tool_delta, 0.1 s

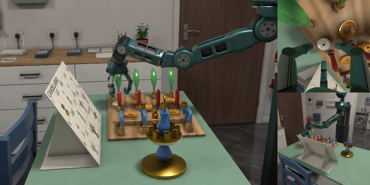R -106 485 1435, 0 100 0, 57 0 -82, 70, tips 0 -43 153, 38 22 153, -37 22 152. Base. Camera 571, 0 32 95, 100 1 0

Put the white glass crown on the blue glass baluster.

R500500512t500500500i500500500m500501501 B500500500
